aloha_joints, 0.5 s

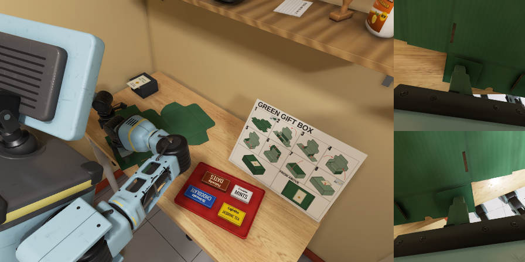R joints 113 -1 -103 91 84 -76 114, 415 83 19, 1 1 -100, -37 -93 -1, 0. L joints 99 49 -84 107 75 -85 36, 483 240 19, 1 1 -100, -37 -93 -1, 0. Torso joints 386. Base. Camera 50 -553 902, 56 40 -72, 58 -81 0
[1.733, 0.850, -1.473, 1.867, 1.305, -1.491, 0.636, 0.00, 1.974, -0.010, -1.801, 1.583, 1.466, -1.334, 1.997, 0.00, 0.386, 0.000, 0.000, 0.000]

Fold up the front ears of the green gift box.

[1.724, 0.846, -1.478, 1.869, 1.300, -1.485, 0.642, 0.00, 1.968, -0.006, -1.808, 1.591, 1.462, -1.335, 2.004, 0.00, 0.386, 0.001, -0.001, 0.000]
